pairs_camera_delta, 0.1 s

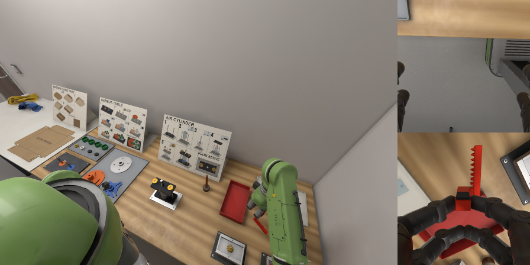R 239 310 608, 1 75 66, -82 38 -42, 9, tips 19 -13 146, 18 12 146, -18 5 143, -18 -5 143. L -360 329 557, 0 75 66, 92 26 -30, 126, tips 18 74 147, 18 -74 147, -18 -74 147, -18 74 147. Base. Camera 784, 0 -75 -66

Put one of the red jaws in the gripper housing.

R: position x=-56 y=+18 z=-20 rotation rx=-0.5 ry=-8.6 rz=-6.9 grip=-9 thumb thumb_x=+0 thumb_y=+23 thumb_z=-12 index index_x=+0 index_y=-34 index_z=-20 middle middle_x=+0 middle_y=-24 middle_z=-15 ring ring_x=+0 ring_y=+24 ring_z=-15 | L: position x=+0 y=+0 z=+0 rotation rx=+0.1 ry=+0.0 rz=+0.0
